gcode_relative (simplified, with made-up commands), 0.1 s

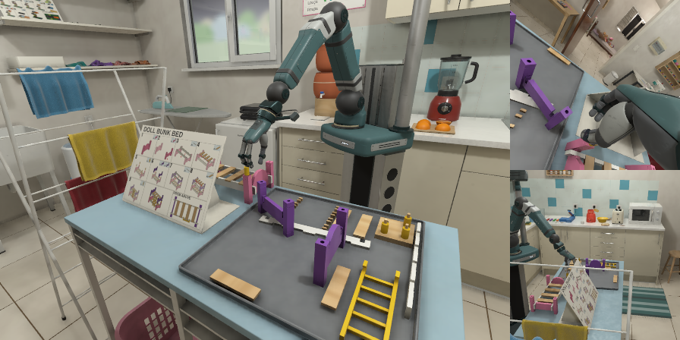R 570 176 168, 3 -2 -100, 94 34 2, 28, tips 15 25 125, 21 68 125, 4 69 126. Base. Camera 850 930 462, -32 -87 -37, -93 36 -4

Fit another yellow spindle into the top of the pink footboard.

G91 G1 X-8.4 Y21.0 Z-1.3 A0.1 B-0.6 C2.4 S28.1
